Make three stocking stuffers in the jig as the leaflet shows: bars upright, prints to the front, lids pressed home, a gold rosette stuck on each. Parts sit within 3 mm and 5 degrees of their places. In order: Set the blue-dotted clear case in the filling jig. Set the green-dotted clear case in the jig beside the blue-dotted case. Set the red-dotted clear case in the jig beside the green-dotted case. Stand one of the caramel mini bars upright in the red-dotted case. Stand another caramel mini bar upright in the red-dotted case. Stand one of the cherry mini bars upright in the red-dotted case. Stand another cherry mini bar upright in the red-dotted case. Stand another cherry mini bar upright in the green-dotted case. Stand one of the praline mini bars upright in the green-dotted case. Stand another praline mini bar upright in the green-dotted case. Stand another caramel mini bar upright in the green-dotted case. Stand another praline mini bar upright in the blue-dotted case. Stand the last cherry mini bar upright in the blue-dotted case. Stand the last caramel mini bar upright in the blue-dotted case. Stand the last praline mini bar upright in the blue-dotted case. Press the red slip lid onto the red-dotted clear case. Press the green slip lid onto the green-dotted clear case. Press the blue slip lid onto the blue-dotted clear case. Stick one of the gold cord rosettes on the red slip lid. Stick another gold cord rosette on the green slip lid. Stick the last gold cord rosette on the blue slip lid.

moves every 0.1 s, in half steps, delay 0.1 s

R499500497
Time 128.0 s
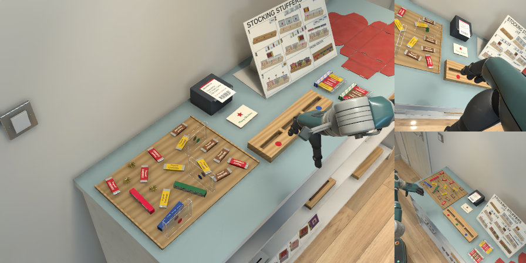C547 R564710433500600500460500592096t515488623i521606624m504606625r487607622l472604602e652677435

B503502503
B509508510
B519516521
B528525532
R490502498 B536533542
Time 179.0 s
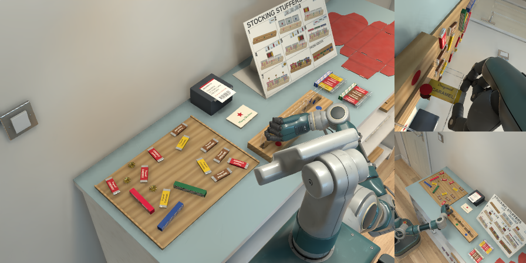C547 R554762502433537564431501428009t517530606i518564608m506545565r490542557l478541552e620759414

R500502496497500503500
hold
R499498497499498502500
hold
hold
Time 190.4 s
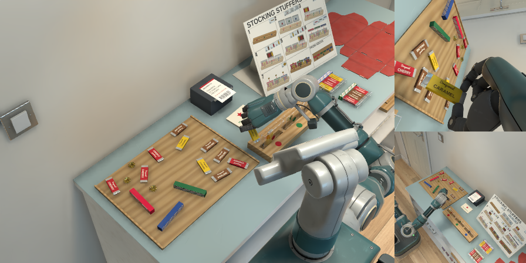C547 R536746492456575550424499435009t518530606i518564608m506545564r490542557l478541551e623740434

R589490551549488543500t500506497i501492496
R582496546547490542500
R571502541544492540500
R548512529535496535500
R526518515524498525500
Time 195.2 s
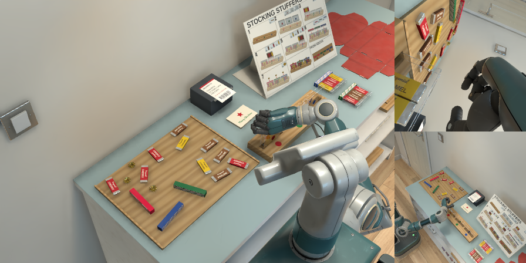C547 R540754501436539566428499431017t517525606i517569608m506543574r490541563l478539557e613762417

R369508461465514470500r500500502
R369508461464518472500r500499501l501500502
R371510462464522472500e428482571
R372512463463524473500r500499501e401490564
R372512463461526475500e381494555
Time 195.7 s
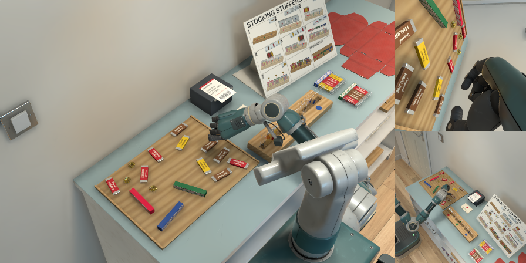C547 R508758492460572556418499442017t517525606i517569608m506543574r490540566l479539559e604755433

R372512463459530478500e368494544
R372510463460532481500e359494529
R374510464460532483500e358492516
R374512464459534485500
R377516463460536487500
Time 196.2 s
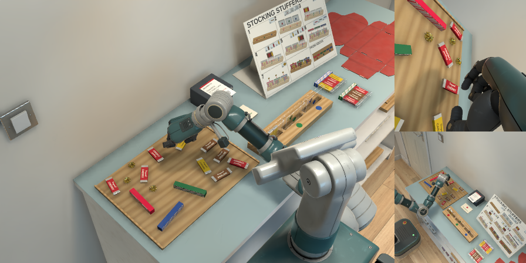C547 R477762482487593533406499466017t517525606i517569608m506543574r490540566l479539560e572754442

R380522464461536490500
R394538468464534493500
R413554474467530495500
R449562482477520499500
R480556491487512501500
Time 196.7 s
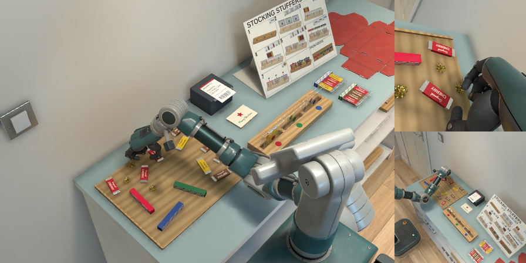C547 R451772474501600503400501494017t517525606i517569608m506543574r490540566l479539560e543749439

R499538497
hold
hold
hold
R503510497
R508520497
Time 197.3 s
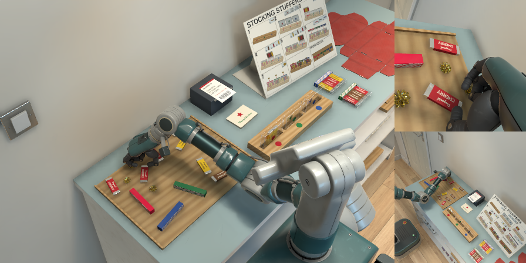C547 R450778473500600500400500497017t517525606i517569608m506543574r490540566l479539560e541751436

R508528497
R503528497
R499524497
R502516496
R509506495
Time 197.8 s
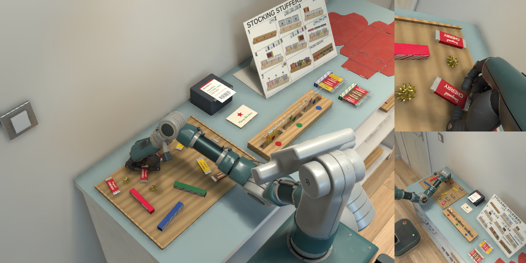C547 R451785473500600500400500497017t517525606i517569608m506543574r490540566l479539560e543753435

R517502492
R526502489
R529498488
R521490492
R508476497
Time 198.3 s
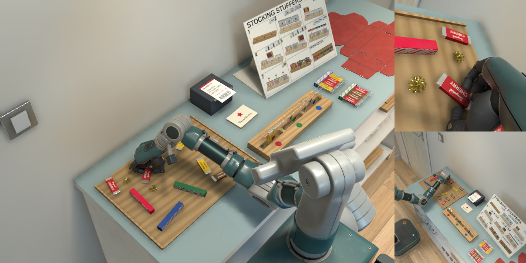C547 R455785472500600500400500497017t517525606i517569607m506543574r490540566l479539560e547756434

R499464502491502501500
R498462506482504501500
R499472513467510501500
R499488517457512499500
R497496516459512500500
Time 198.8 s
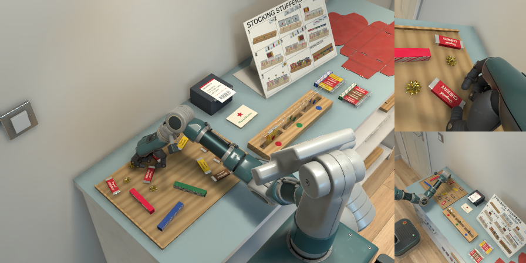C547 R456779473499599488400499500017t517525606i517569608m506543574r490540566l479539560e545752437

R498500510469508502500
R499498502484506502500
hold
hold
hold
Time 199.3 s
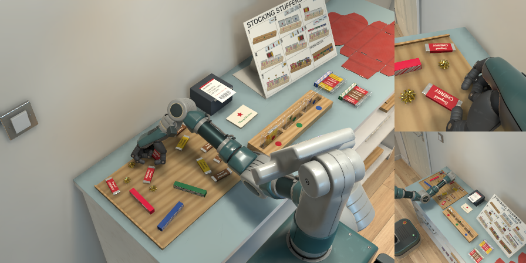C547 R455778475497594466400500507017t517525606i517569608m506543574r490540566l479539560e541748439

R501502498500508500500
R503506499500514500500
R505514498500518500500
R505520498500516500500
R503524497500510500500
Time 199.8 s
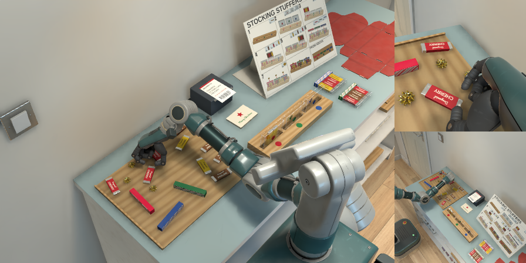C547 R456780475495594466401500515017t517525606i517569608m506543574r490540566l479539560e543750438

R501526498
R501522498
R502516496
hold
hold
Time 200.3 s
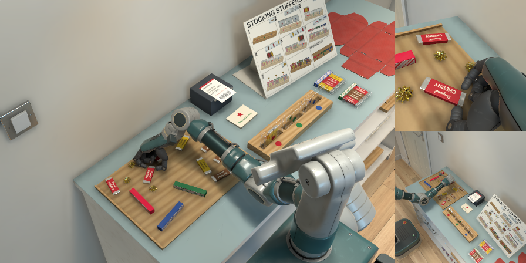C547 R456785475493594466402500519017t517525606i517569608m506543574r490540566l479539560e544753436

R499502497t500503500i500497500
Rt500505500i501495500
hold
Ri501495500
Ri500495500
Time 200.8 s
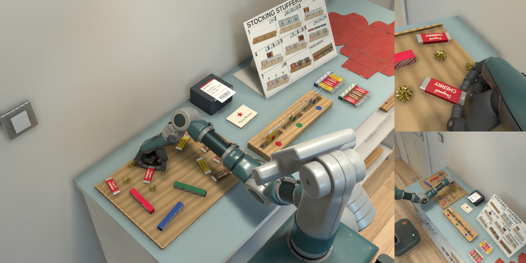C547 R456786475493594466402500519011t518528606i518565608m506543574r490540566l479539560e544753436

Rt499499500i500499499r500500499
Rt499502499i500497498m500500498r500500498l500500498
Rt500506498i501495497m500500497r500500497
R502496496t500506498m500500497r500500497l501500497
R502478496503500499500t500507498i501492497m500500497r500500497
R502454496504498500500t500506498i501493498m500500497r500500497l501500498
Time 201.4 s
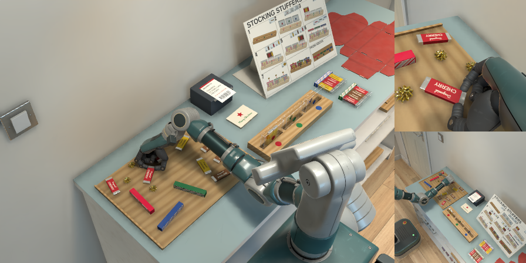C547 R456785475493594466402500519009t518529606i518564607m506543571r491540563l479539557e544753436

R505422498511494500500t500503499i501495499m500500497r500500497l500500498
R515402500518490499500t500502499m500500497r500500497l500500498
R535398504531482498500m500500497l500500498
R553408508542474498500t500503498i501495497m500500497r499501498l500501498
R571432511552470500500t500504498i501494497l500501498
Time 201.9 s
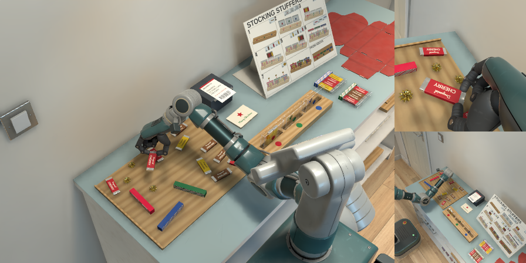C547 R461765477496598482401498510009t518529606i518564608m506544566r491540559l479540554e546750440

R580454512556468502500t500505498i501493497m500501498r500501498
R584474512556466507500t500506497i501492496r500501498l500501498
R586478513555464508500i501491496e598520500
R590482513554464512500m500501499r500501499
R592482513552464516500r500502499
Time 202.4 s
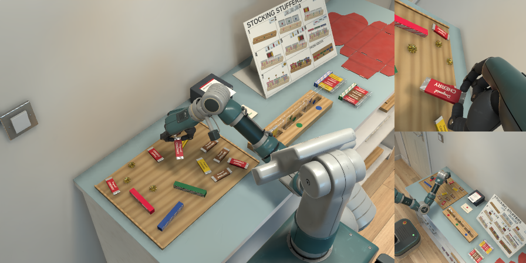C547 R481755482489595529402495479009t518530606i518564608m506545564r490541556l478541551e567752444

R596482515550466519500
R599482518550466521500
R603482518549466523500e623508451
R607480520546466524500e608508440
R613480520540470524500e591510435
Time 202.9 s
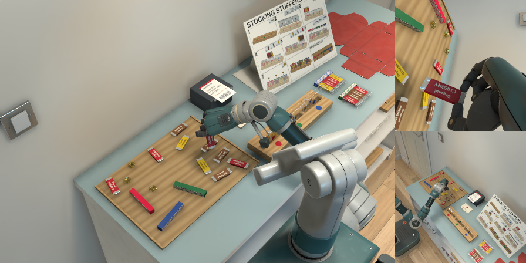C547 R505750488460571559414494449010t518530606i518564608m506545563r490543556l478541551e598755436

R619480522534474523500e571512435
R624484525528478521500e551514441
R626484526523482517500
R622488526516486513500
R611494521511490509500
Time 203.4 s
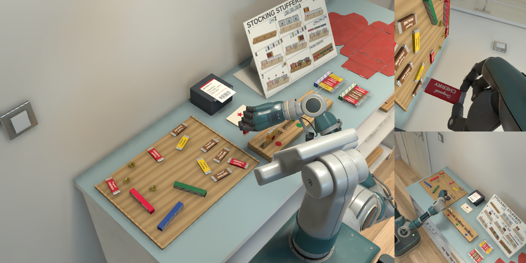C547 R532744494439546564426495433010t518530606i518564608m506545563r490543556l478541551e616758421

R582508516508492508500
R551518509
R523518503
R507508499500500500500t500505498i501493497
R501500498t500503499i501495498
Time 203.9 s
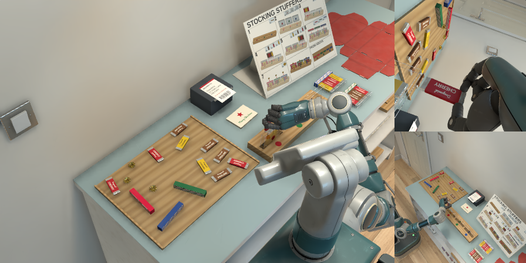C547 R550746498432538563431496428010t518530606i518564608m506545563r490543556l478541551e619758417

Rt500502499i501496498m500500501r499500501
Rm500499501l500500501
R499504497m500499502
R499510497503498503500r500500501
R498514495
R498514495
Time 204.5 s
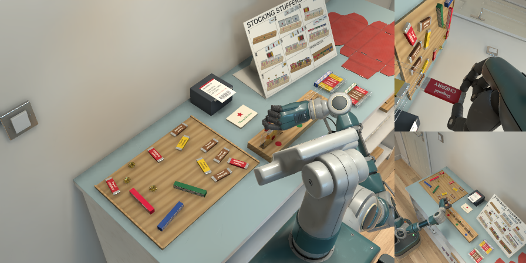C547 R550747498432537563431496428009t518530606i518564608m506544565r490543557l478541552e618759417

R496512494
R495510491
R493510491
R497518492
R499532497
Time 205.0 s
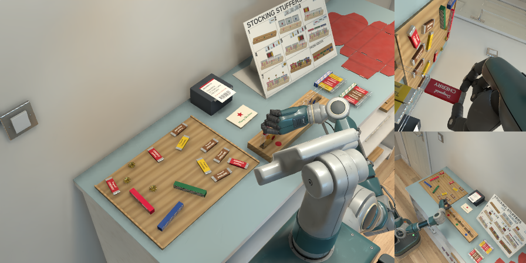C547 R549750497431536563431496427009t518530606i518564608m506544565r490543557l478541552e617761415

R499550497503500499500
R499552497503500497500
R500544496504500495500
R499526497
R499512497
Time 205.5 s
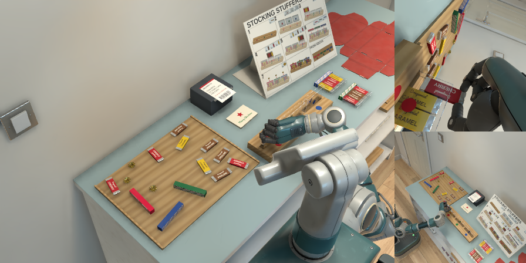C547 R549761497432536564431498427009t518530606i518564608m506544565r490543557l478541552e615764411

R501504498501500498500
hold
hold
Ri500497499l501500501
Rt500501500i500499500l500500501
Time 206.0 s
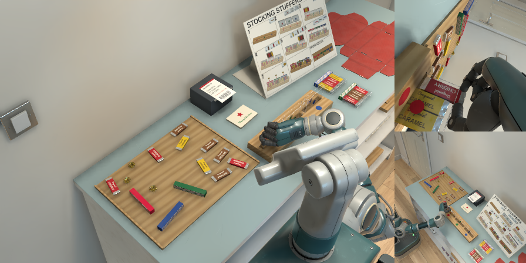C547 R549763497432536564431499427009t518530606i518564608m506544565r490543557l478541552e615764411

Rt500499500i500501500l500500499
Rt500498500i500501500l500500499
Rt500498500i500502500
Rt500497500i500502499
Rt500496500i500504500
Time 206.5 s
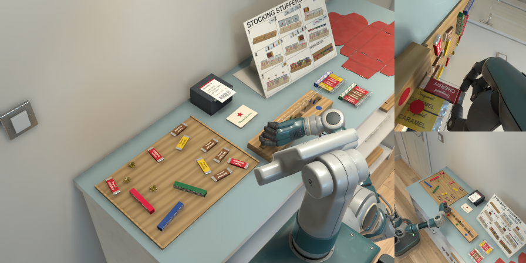C547 R549763497432536564431499427013t518527607i518566608m506544565r490543557l478541552e615764411

R499498497t499498500m500499504r500498503l501499503
Ri499502500m500500506r500498504l500499503
Rm500500506r500499502
R499494497m500500505r500500502l501498503
R499476497495502496500r500500502l501498503
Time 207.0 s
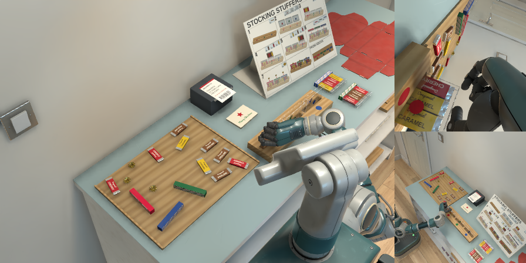C547 R549762497432536564431499427017t517525607i517569608m506544571r490541561l478540555e615764411

R497456497489504489500m500500502l501499503
R491452496477510477500r500500502
R482464497465516465500m500500501r500500502l500500502
R476480496453522458500r500500502
R471492496448528458500r500500502
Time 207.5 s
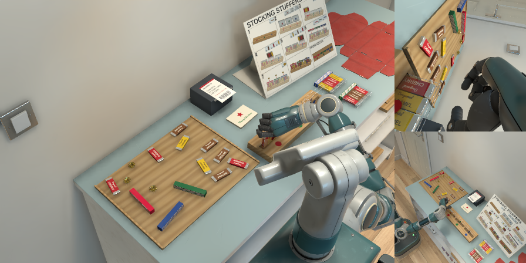C547 R547755497446559560426499433016t517525607i517569608m506544574r490541564l479538559e620757418

R466502494447534462500l500501501
R461504494447540466500r500499501
R457506493448546474500
R453506493452552480500
R447508491456558486500l501500500
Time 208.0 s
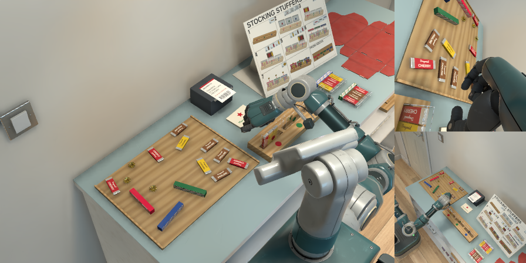C547 R539758495485593534408499461016t517525607i517569608m506544574r490540566l478539560e621739436

R443506491460562492500
R441506490464564498500
R439506491466566503500
R437506490470568504500
R437506490473568508500
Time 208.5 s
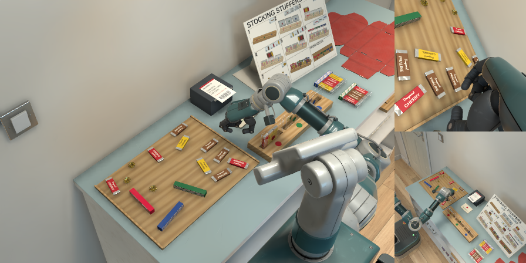C547 R525760493501600504401500515016t517525607i517569608m506544574r490540566l479539560e612738444

R436506488478570510500
R434508487482570512500
R431506488485572511500
R431506488486572512500
R429506487490572513500
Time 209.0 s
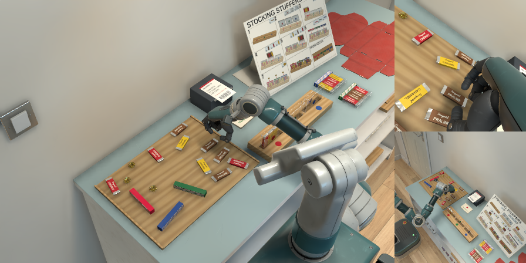C547 R508762490490599488428501569016t517525607i517569608m506544574r490540566l479539560e600746444

R429506487493572512500
R429506487495574511500
R428506486499574508500
R428508486499574506500
R427508488499572506500
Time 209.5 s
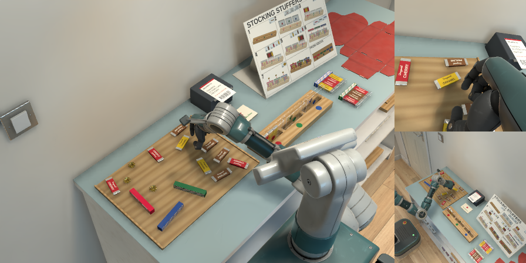C547 R489764487475597495482501598016t517525607i517569608m506544574r490540566l479539560e578756440

R427510488501574507500
R428512486502574505500
R430516485503574503500
R434522487505572504500
R442532488505568504500
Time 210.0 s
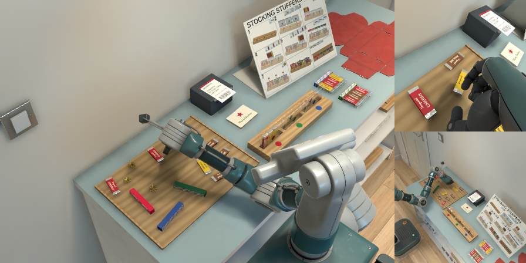C547 R471767485472595513544501590016t517525607i517569608m506544574r490540566l479539560e548757433

R452542490505562504500
R471548492504548502500
R488548493502532501500
R499532497500516500500
hold
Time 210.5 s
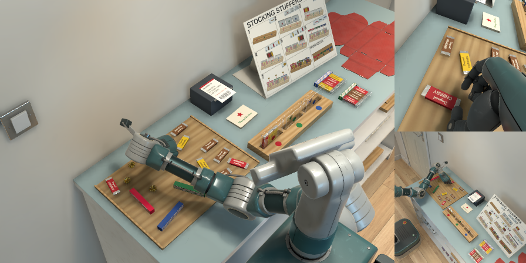C547 R462778484478594526577500563016t517525607i517569608m506544574r490540566l479539560e528753424

R501500498
hold
hold
R499508497
R501518498
R501528498502500501500
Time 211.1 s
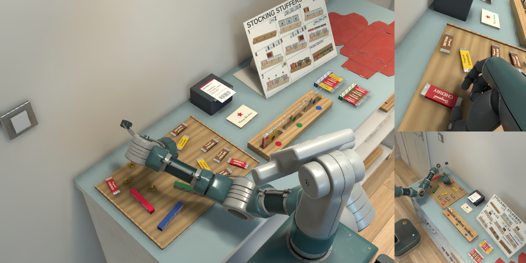C547 R463780485479594526578500563016t517525607i517569608m506544574r490540566l479539560e528753423

R501530498
R500524496
R500516496
hold
R501502498
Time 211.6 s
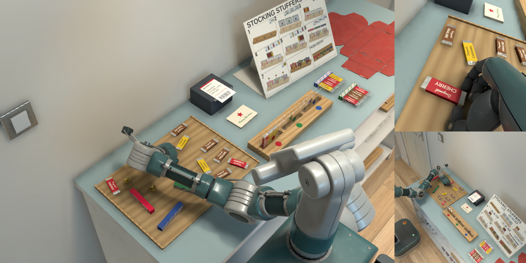C547 R462785484478594527578500563016t517525606i517569608m506544574r490540566l479539560e528754422

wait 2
Rt501505500i501495500
hold
Rt500504500i500495500
Ri500495500
Rt499499499i500498499
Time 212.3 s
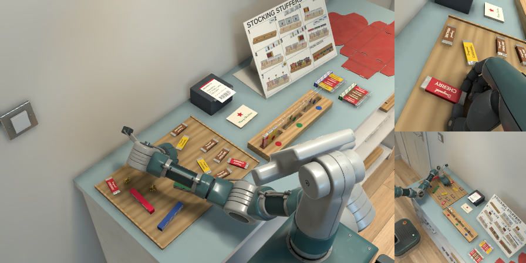C547 R462786485478594527578500563010t518529606i517565608m506544574r490540566l479539560e528754422

Rt500502499i501496498m500500498r500501498l500500498
Rt500505498i501494497m500500497r500500497
Rt500506498m500500497r500500497l501500497
R502488496500498500500t500507498i501492497m500500497r500500497
R501466498500494500500m500500497r500500497l501501497e505494513
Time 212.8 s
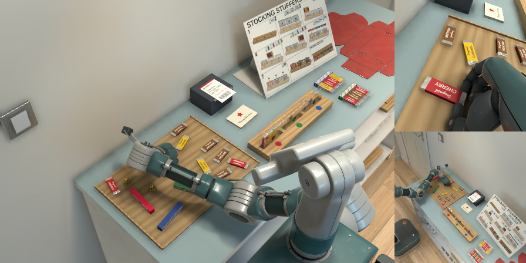C547 R462786485478594526578500563009t518529606i518563607m506544571r490540563l479539557e528754422

R504436500500484500500t500506498i501493497m500500497r500500497e514492523
R510410502498472499500t500503498i501495498m500500497r500500497l500500498e525492533
R521404502498456499500t500502499i501496499m500500497r500501497l500500498
R531416504496440498500i501495498m500500497
R543438507495430496500t500503498l500501498
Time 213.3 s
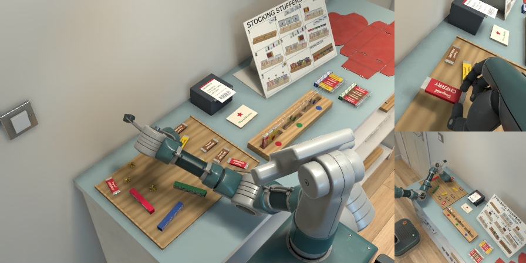C547 R465768485473594519561501579009t518529606i518564608m506544566r490540559l479540553e534754428

R545454511495428496500t500504498i501494497m500501498r500501499
R547466512496428494500t500505498i501493497m500501498e589502542
R548476510496426494500t500504498r499501499l500501499e591496541
R550482510498426495500t500503498i501494497r499501499
R550484510498428495500t500504498
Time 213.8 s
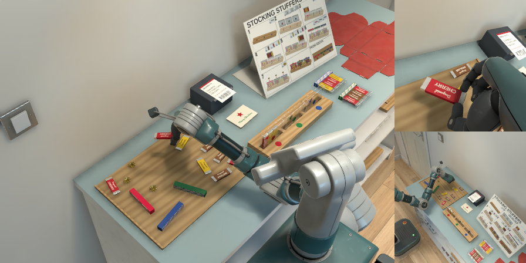C547 R477759487472596498502503600009t518530606i518564608m506545563r490542557l478541552e555755438

R552486511499428493500t500505498i501493497r500501499
R552488511501426492500t500504498
R552490511502426490500t500505498
R552490511505428489500t500506497i502492496
R554486512507430488500t500507497i502491496
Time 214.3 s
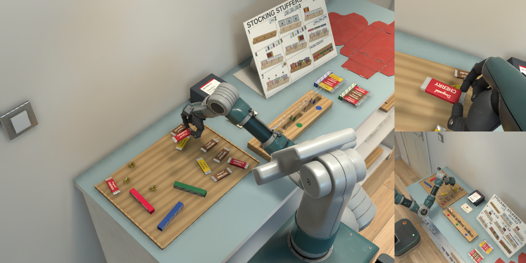C547 R490756490486598484442505582009t518530606i518563608m506545563r490543556l478542551e574750445

R555486513510430487500
R556488511514430488500
R557488509515430489500t500504498i501494497
R557488509520430489500t500505498i501493497
R559486510524432491500t500502499i500495498
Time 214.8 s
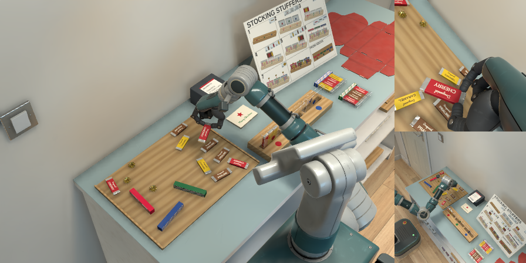C547 R505753494504600492406506535009t518530606i518563608m506545563r490543556l478542551e585742451

R561488511527432494500
R563486510529434497500m500500501r500500501
R567486511532436501500l501499501
R569486512535438504500
R575488513540442508500m500500501r500500501
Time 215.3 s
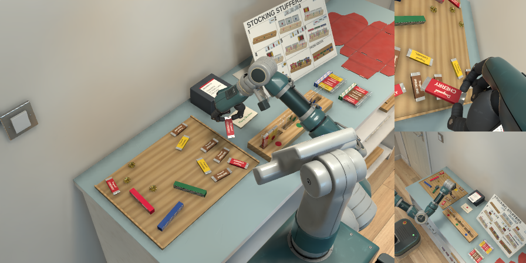C547 R520750499503598521402507480009t518529607i518563608m506545564r490543557l479541552e598736451

R580488512542446514500e578496466
R583486514543450521500e574510453
R585486515543454527500e564528442
R591488517545462532500t499504498i501494497r500500499e547548435
R594490519547468538500m500500499l500501499
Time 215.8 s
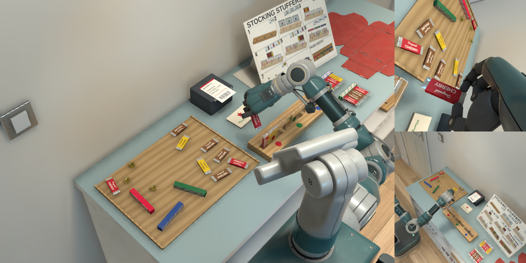C547 R540746504471581550419506442009t518529607i518563608m506545565r490542558l479541552e616736442

R592494518544474539500t500505498i502493497
R584498516542476540500t500506497i501492496m500500498r500501499
R566506513534482536500t500507497i501491496
R543516507527488529500
R521518502516494518500
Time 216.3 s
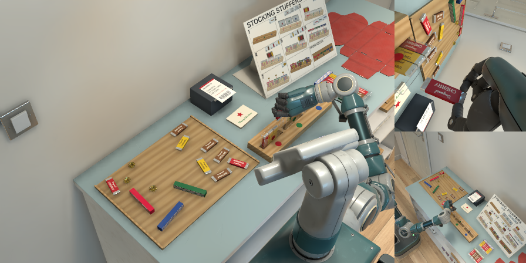C547 R560744509438545564430504429009t518530606i518563608m506545563r490543557l478542551e619751427

Rt500506497i501492496
R499502497501500503500t500503498i501494497
Rt500502499i501496498m500500501
Rr500499500l500500501
Rm500500502r500499501
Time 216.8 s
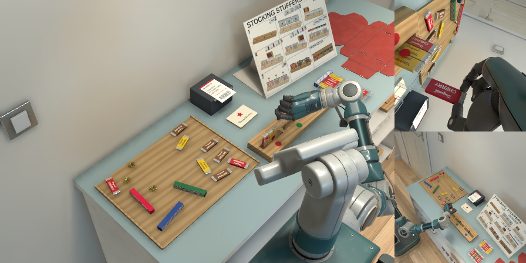C547 R561746510434538565431503428009t518530606i518564608m506545563r490543556l478542551e617755424

R500506496l500499501
R500512496503500499500
R502516496
R503514499
R504510502
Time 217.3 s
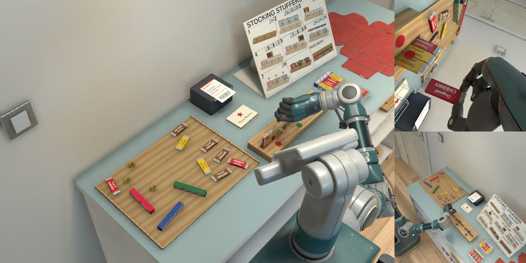C547 R561748510434538565431504428010t518529607i518564608m506545565r490542558l478541552e616756423

R505508504
R504512502
R503524499
R500540496499500502500
R499552497497500503500
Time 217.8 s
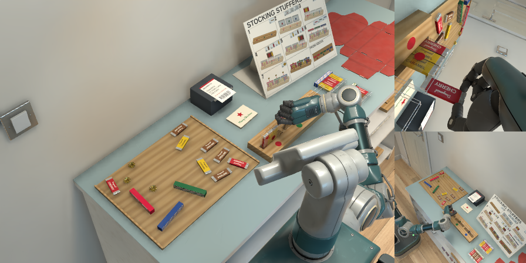C547 R562753511434538565431504428010t518529607i518564608m506545565r490542558l478541552e616757423

R501550498496500505500
R501536498497500503500
R500518496
hold
R500500496500500500500
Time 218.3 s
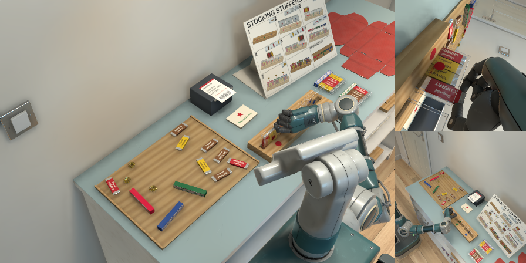C547 R562762511433538564431501428010t518529607i518564608m506545565r490542558l478541552e614759421

R501498498
hold
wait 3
Rt500501500i500499500
Rt500499500i500501500
Rt500498500i500501500
